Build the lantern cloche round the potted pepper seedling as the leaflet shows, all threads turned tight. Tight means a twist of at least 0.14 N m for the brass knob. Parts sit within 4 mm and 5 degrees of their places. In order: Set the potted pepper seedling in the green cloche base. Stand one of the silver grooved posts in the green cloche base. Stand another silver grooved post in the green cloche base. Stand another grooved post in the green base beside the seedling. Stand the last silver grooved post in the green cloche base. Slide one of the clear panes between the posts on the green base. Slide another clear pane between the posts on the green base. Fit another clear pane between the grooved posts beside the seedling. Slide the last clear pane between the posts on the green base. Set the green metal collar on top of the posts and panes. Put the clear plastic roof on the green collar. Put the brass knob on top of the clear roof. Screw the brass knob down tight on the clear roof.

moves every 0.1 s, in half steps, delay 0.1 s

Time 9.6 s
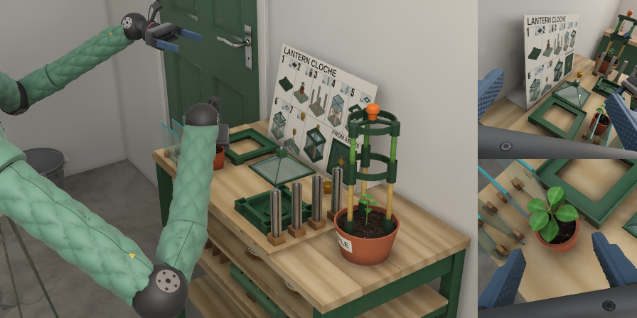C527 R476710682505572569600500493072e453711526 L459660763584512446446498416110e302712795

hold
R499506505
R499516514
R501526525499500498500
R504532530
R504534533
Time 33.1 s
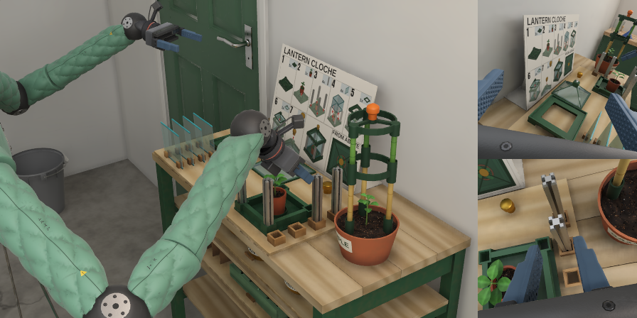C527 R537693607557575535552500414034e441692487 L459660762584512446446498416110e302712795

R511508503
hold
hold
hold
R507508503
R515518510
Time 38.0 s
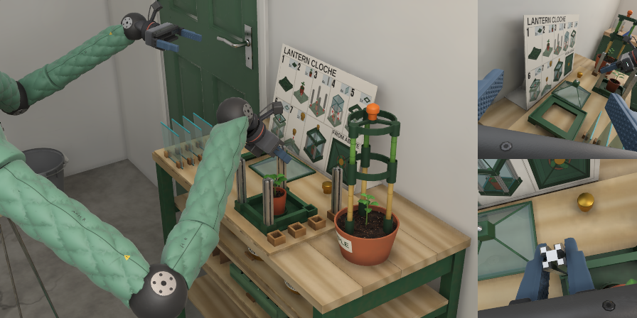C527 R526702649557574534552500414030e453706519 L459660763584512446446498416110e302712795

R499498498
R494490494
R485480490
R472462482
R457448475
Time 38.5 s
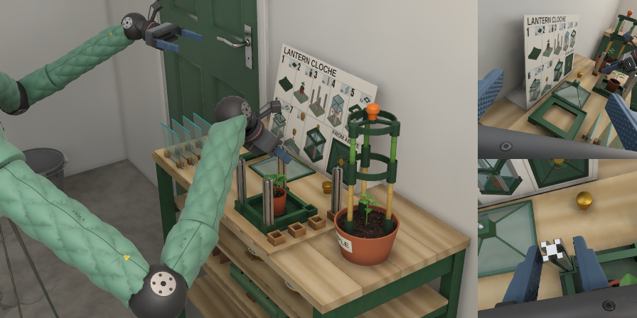C527 R523699648557574534552500414034e453704518 L459660763584512446446498416110e302712795

R452440464
R461444456502500499500
R493458446501500497500
R529478436501500497500
R559492431502500496500
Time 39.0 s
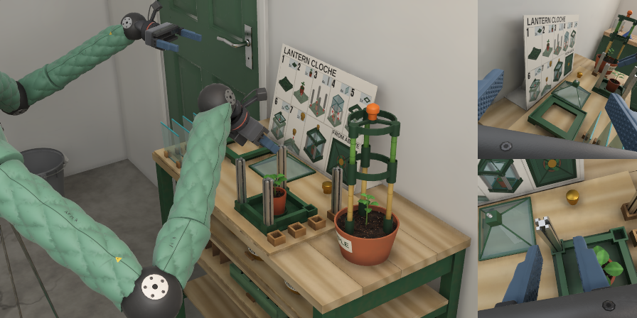C527 R519688636559573535552499414034e451699507 L459660763584511446446498416110e302712795

R577502427504500495500
R586510429
R590512429502500496500
R585516439501500495500
R578518450501500495500
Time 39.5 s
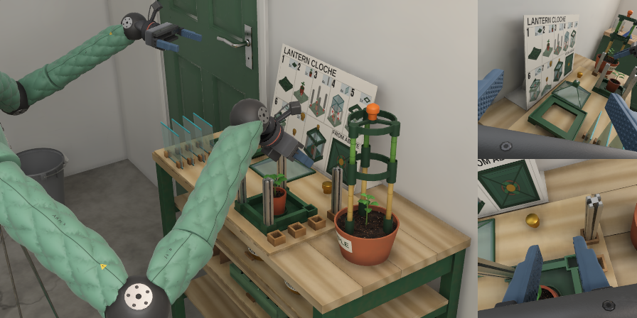C527 R541691619561570537552499414034e447695497 L459660763584512446446498416110e302712795

R560518468
R540516485502500499500
R521512496
R509506499
hold
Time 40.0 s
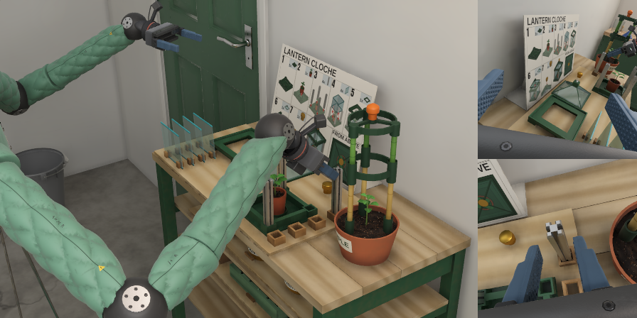C527 R551695615562569537552500415034e447696497 L459660762584512446446498416110e302712795

hold
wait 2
R507506503
R517516508
R525528515
R530532519
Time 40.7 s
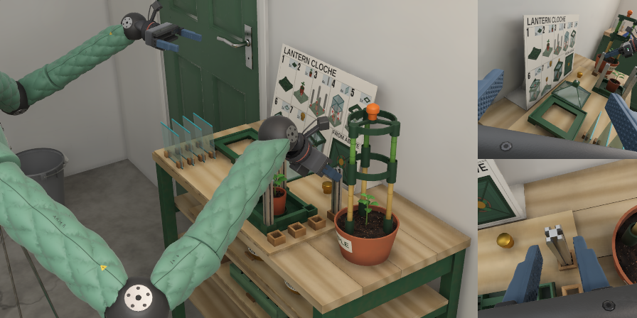C527 R554698617562569537552500415034e448697500 L459660762584512446446498416110e302712795

R527528517500502500500
R520518509
R509510504
R500502500
hold
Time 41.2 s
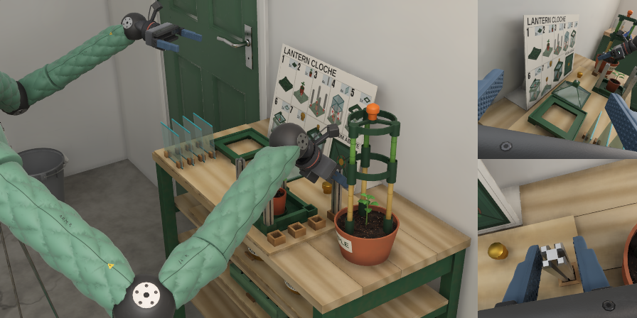C527 R559703620562569537551499414034e449700504 L459660762584512446446498416110e302712795

R498496497500500500466
hold
hold
hold
hold
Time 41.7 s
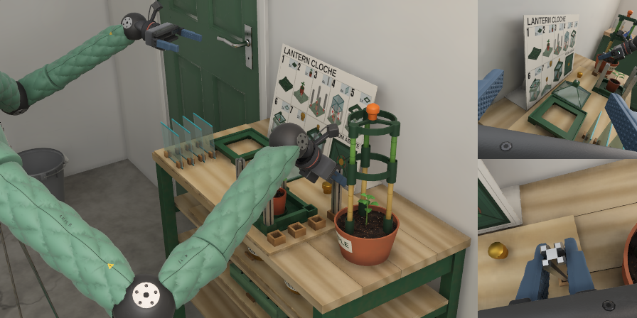C527 R558703620562570537551499414017e449700504 L459660763584512446446498416110e302712795

hold
R499496498
R499482498
R497468499
R493454500
R484452500
R463456504
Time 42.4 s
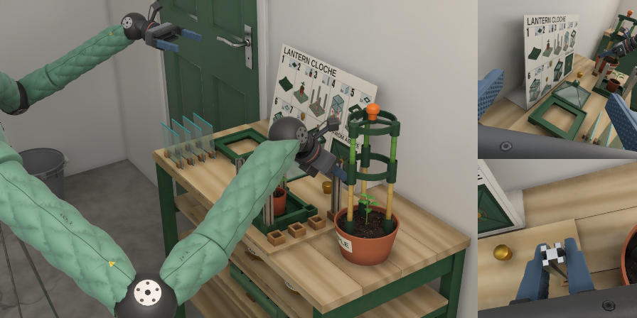C527 R558697620562570537551499414017e451697504 L459660762584512446446498416110e302712795

R442468509
R433484513
R436496511
R458512507
R478518502
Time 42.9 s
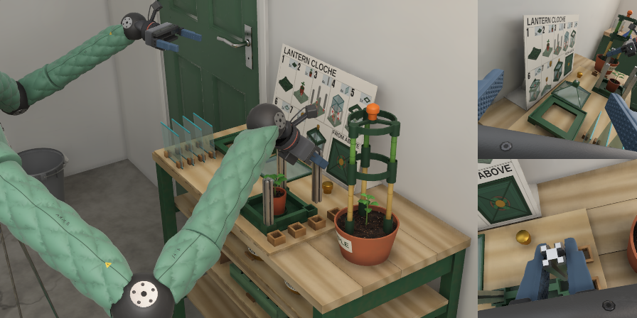C527 R544692623562569536551499414017e448698501 L459660763584512446446498416110e302712795

R493514500
hold
hold
hold
R498504497502498499500
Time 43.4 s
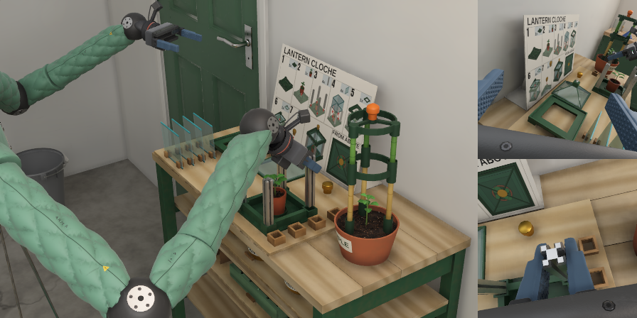C527 R542695623562570537551499414017e447699500 L459660762584512446446498416110e302712795

R498514497
R498522497e496506500
R498524497
R499520498
R499518498
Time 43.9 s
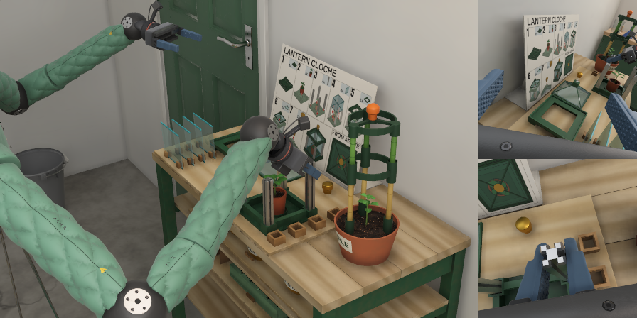C527 R542701623562569538552500415017e445700499 L459660762584512446446498416110e302712795

hold
hold
hold
R499498498500500500517
hold
hold
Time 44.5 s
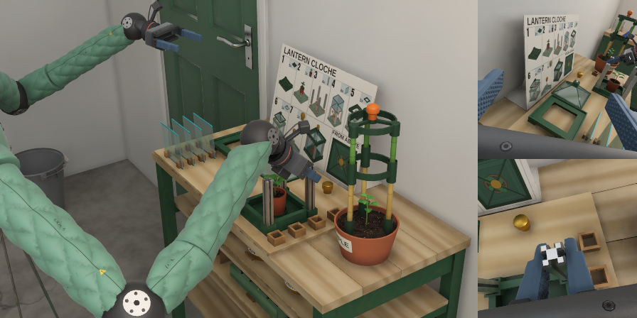C527 R542702623562569537552500415032e445700499 L459660763584512446446498416110e302712795

hold
R492492495
R482482490
R467468480
R450458472
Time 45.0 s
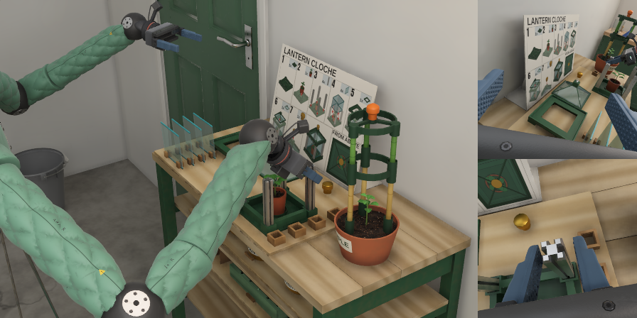C527 R540700622562569537552500415034e444699496 L459660763584512446446498416110e302712795

R436458480500492500484
R427462502500482500500
R424476530500474500500
R428486551497466499500
R433494559497462499500
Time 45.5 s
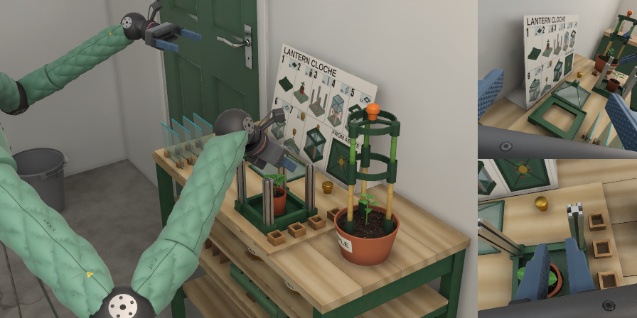C527 R523692623556569545563499422018e442696491 L459659762584512446446498416110e302712795

R435494566498460501500
R435496566498462501500
R433498567499462498500
R433500564499462498500
R432500565498460501500
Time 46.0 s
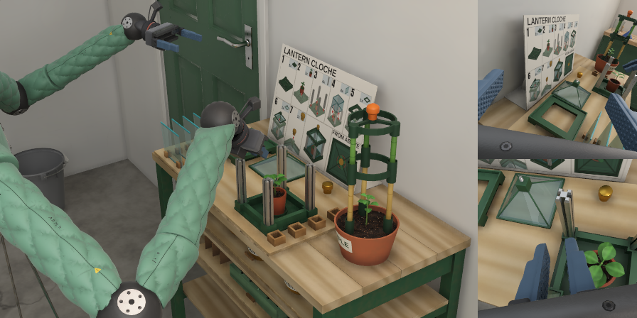C527 R506692640539570560586497448018e445697496 L459660762584512446446498416110e302712795

R433500564498462501500
R431502563497460499500
R431502563499460498500
R431500560500462500500
R431502560498462501500
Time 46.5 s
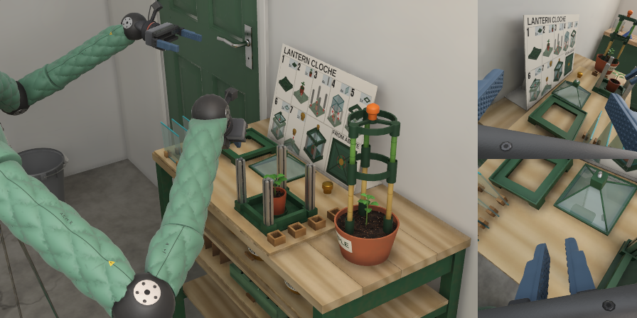C527 R489692657516571568598496481018e451700507 L459660763584512446446498416110e302712795

R430502559497462499500
R431502560497460499500
R429504560498460501500
R434502557500462500500
R432502558499462498500
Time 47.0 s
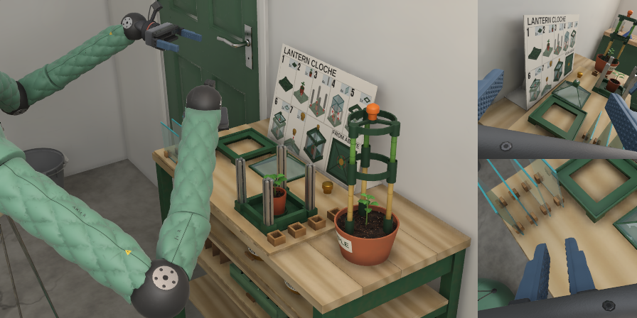C527 R471694673492573568599496515018e457702522 L459660763584512446446498416110e302712795

R432502558497462499500
R430504559497462499500
R436508556498466501500
R440514555500474500500
R451514546500482500500
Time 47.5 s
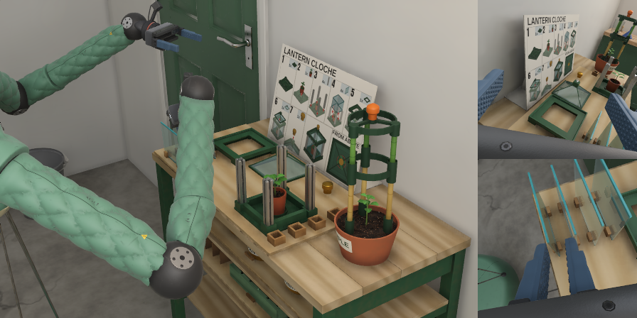C527 R454696688472574561589496546018e461705540 L459660763584512446446497416110e302712795

R467514534
R484510517500498500500
hold
hold
hold
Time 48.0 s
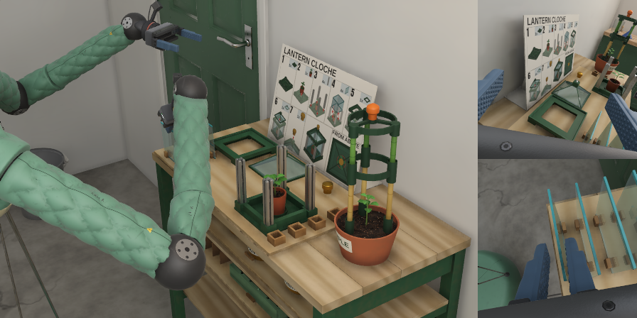C527 R448699695468574559586496551018e461706546 L459660762584512446446498416110e302712795

hold
R496506505
R492516514
R487526522
R485532525
R485528521
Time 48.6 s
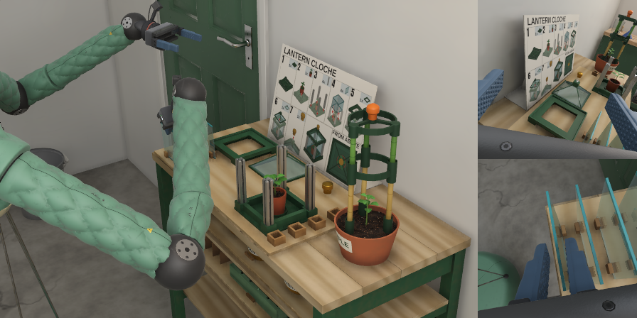C527 R447703698468574559586496551018e460709549 L459660763584512446446498416110e302712795

R490520515
R495508508
hold
R498496497
R500496496500498500482
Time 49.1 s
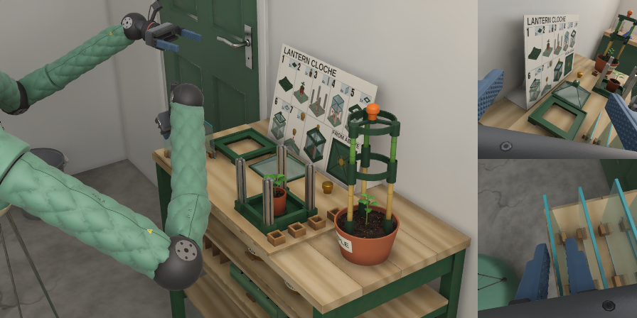C527 R445707702468574559586496551018e460711551 L459660763584512446446498416110e302712795

hold
R499496498500500500500
hold
R499494498
R498482497
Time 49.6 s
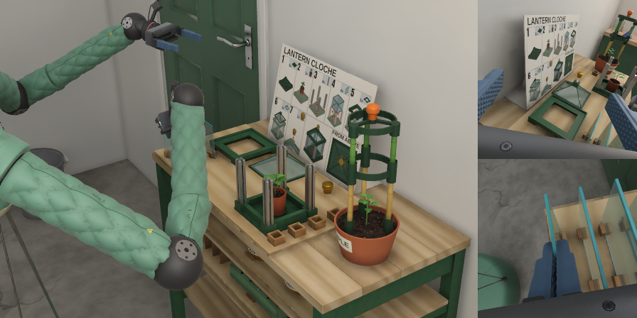C527 R445707701468574559586496552002e460710551 L459660763584512446446498416110e302712795

R499466494
R502452487500502500500
R508444474500506500500
R519442454500516500500
R529444433500526500500
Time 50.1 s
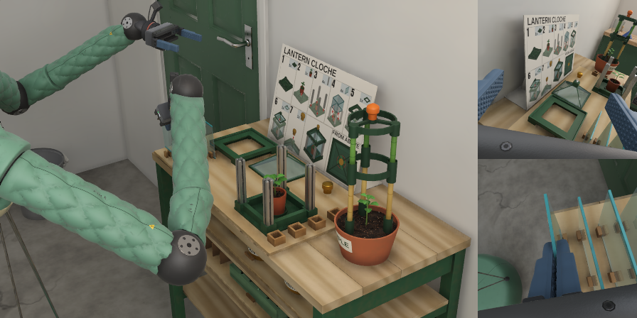C527 R446697698470574560587496549002e462705548 L459660763584511446446497416110e302712795

R538452421501532502500
R541458417499536503500
R544462419499538503500
R551460422498538501500
R559460427498536501500
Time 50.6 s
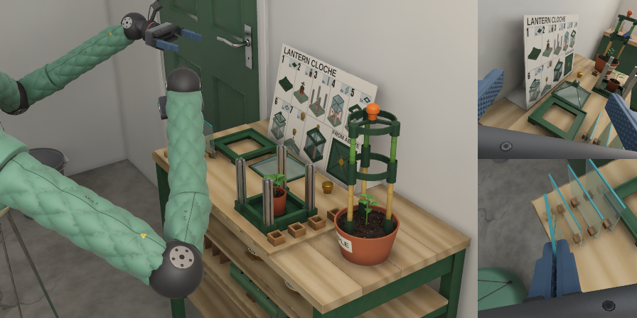C527 R457686678488574566598498520002e460699527 L459660762584512446446498416110e302712795

R567458429498538501500
R569460432500538500500
R571460436500538500500
R574458434498538501500
R573460435498536501500
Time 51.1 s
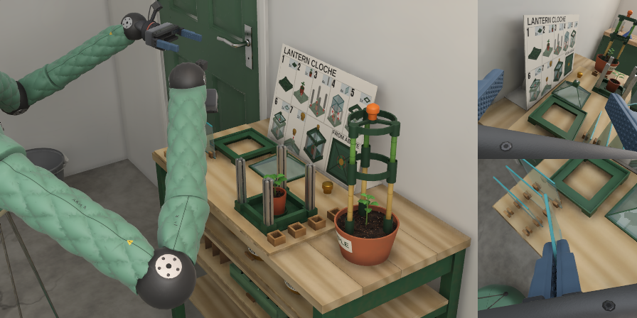C527 R475676661510575566599499486002e458691512 L459660763584512446446498416110e302712795

R573460435500536500500
R573462435500538500500
R575462431498540501500
R572466430498538501500
R572474430498538501500
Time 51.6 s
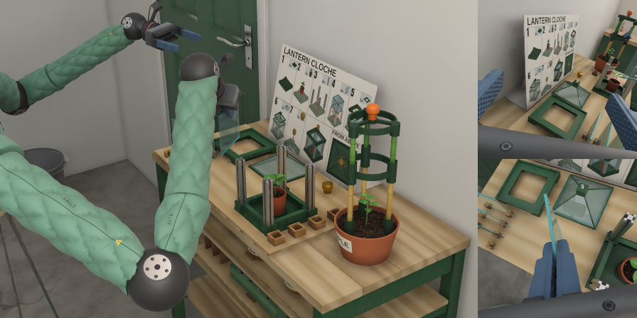C527 R494667645530576558589500454002e456683502 L459660763584512446446498416110e302712795

R576478428500538500500
R573484428500538500500
R575486426498538501500
R571490429498538501500
R570492430500536500500
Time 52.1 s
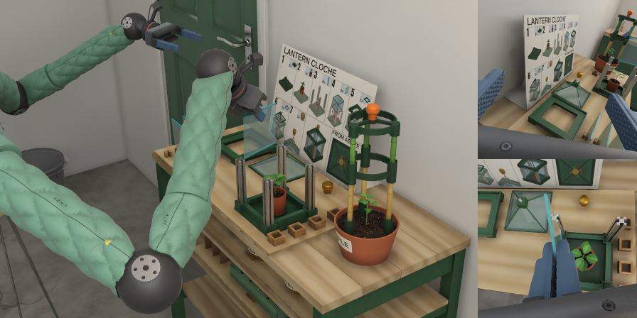C527 R514663627547577544569500427002e454678495 L459660762584512446446498416110e302712795

R562504437500530500500
R555512443500524500500
R530522465500514500500
R511522484
R502516496
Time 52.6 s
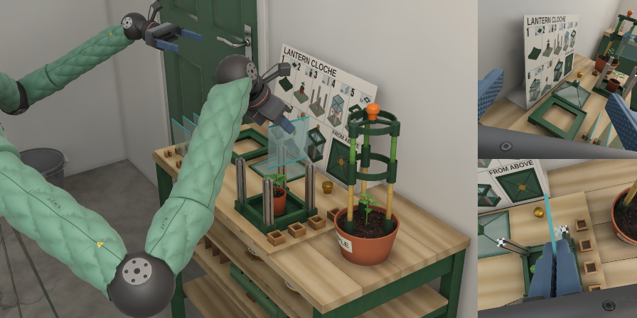C527 R527666614554577534552500415002e451678491 L459660762584512446446498416110e302712795

R499504498
hold
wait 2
R496498498500502500500
R495500499
R495502499
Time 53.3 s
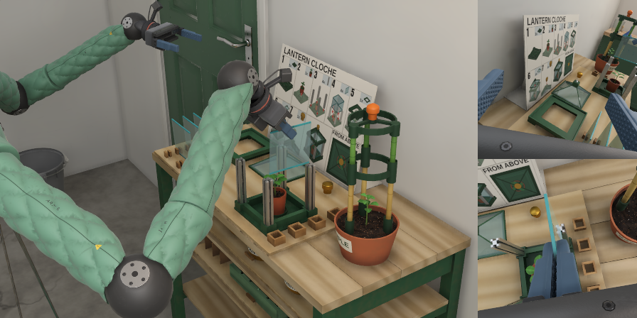C527 R527668614555577533552500414002e451679491 L459660762584512446446498416110e302712795

R496506498
R498506497
R499504498
R502500499
R503500501
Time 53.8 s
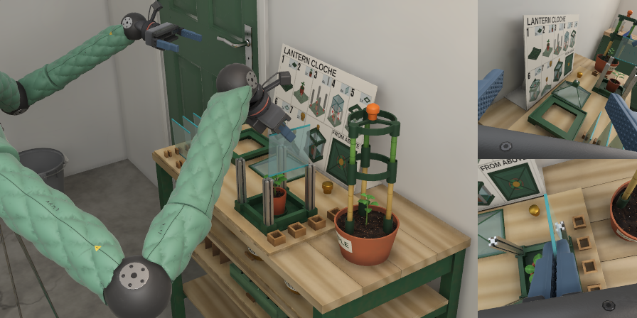C527 R527670614555577533551500414002e450679491 L459660762584512446446498416110e302712795

hold
R500500500
R496504498
R495512496501500497500
R494522494501500495500
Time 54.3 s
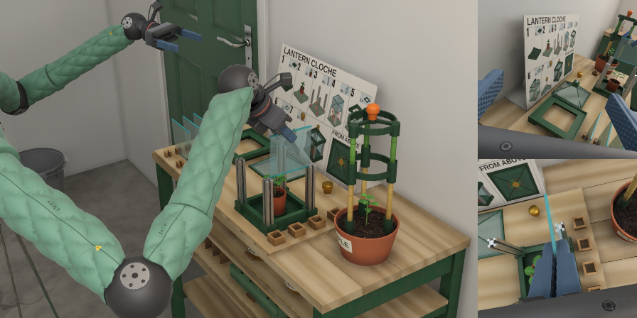C527 R527671614555577533551500414002e450680490 L459660762584512446446498416110e302712795

R494532494503500493500
R494542494
R495552496
R497562499502500499500
R497568499
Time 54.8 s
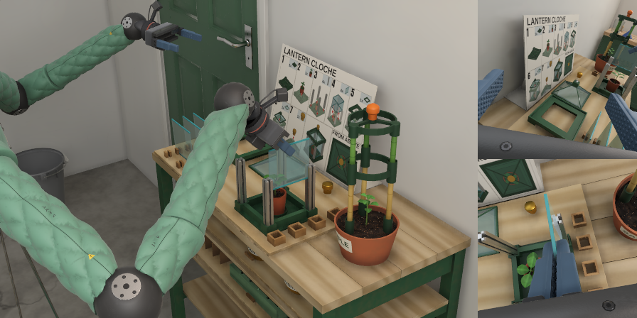C527 R527682613557575534551500414002e445685487 L459660762584512446446498416110e302712795

R499564498
R499560498
R499550498e492518502
R497538499e495510499
R496526498e497510502
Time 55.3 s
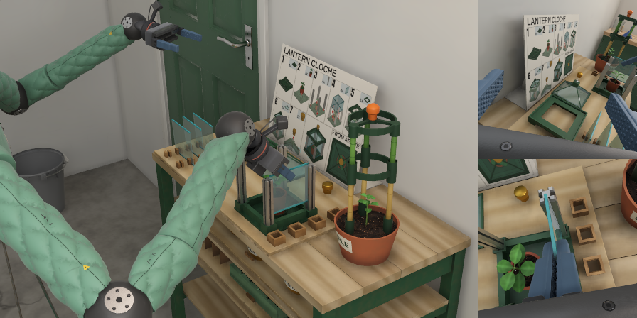C527 R527697613558574534551500414002e441689485 L459660762584512446446498416110e302712795

R498514497
R499504498
R499500498
hold
hold
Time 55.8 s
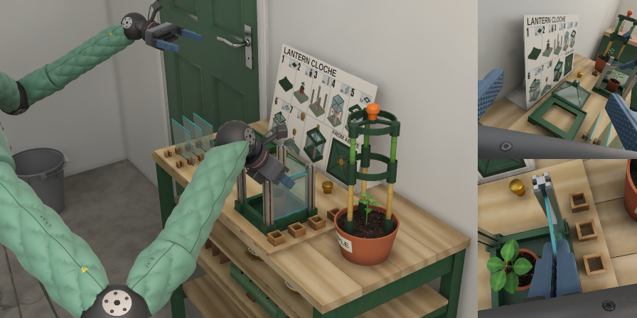C527 R527701613558574534551500414002e440690485 L459660762584512446446498416110e302712795

Le501486509
Le487454529
Le478430541
Le477420542
Le481424538
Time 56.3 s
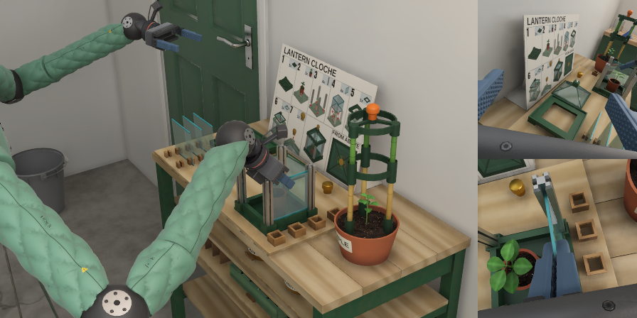C527 R526701613558574534551500414002e440690485 L459660762584512446446498416110e296699802

Le488428533
Le490432530
Le494434525
Le496440521
Le500444519
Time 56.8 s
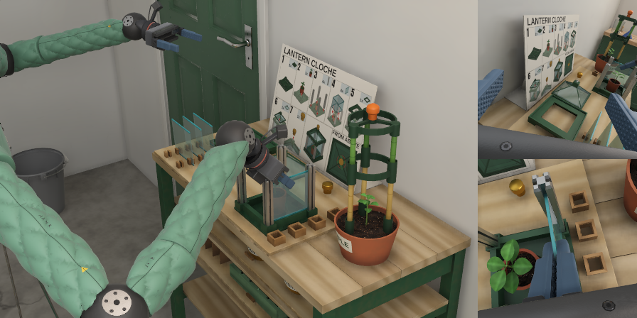C527 R527701613558574534551500414002e440690485 L459660762584512446446498416110e291680810

Le505450516
Le506456513
Le505458511
Le506462510
Le510466508
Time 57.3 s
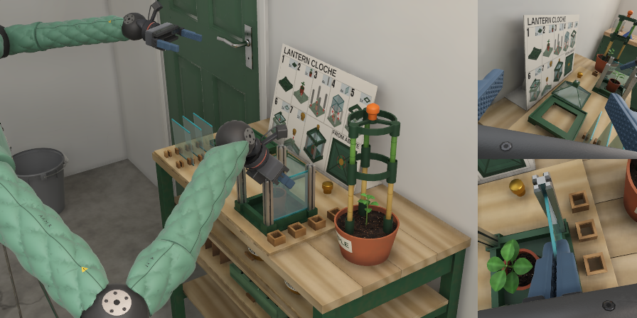C527 R527701613558574534551500414002e440690485 L459660763584512446446497416110e289666814

Le507472508
Le509472506
Le510478505
Le512480504
Le508480505
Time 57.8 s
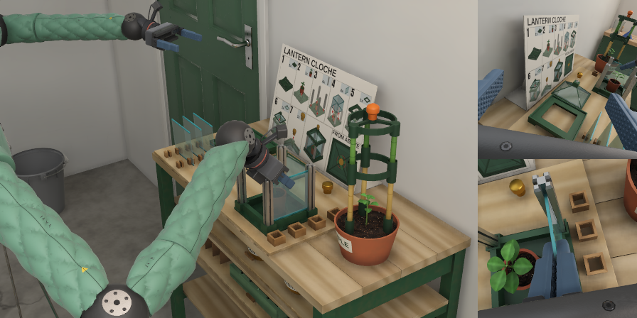C527 R526701613558574534551500414002e440690485 L459660763584512446446497416110e289657815

hold
hold
hold
R499498498500500500514
hold
hold
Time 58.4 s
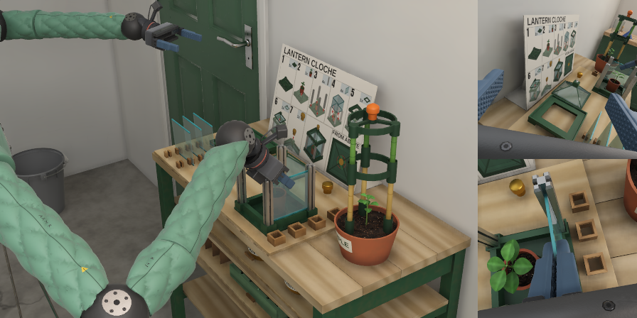C527 R526701613558574534551500414008e440690485 L459660763584512446446498416110e289655815

hold
R495494496 L496500493
R488484491 L496506482
R479468485 L493516465504502502460
R469446477 L490528445511508510460
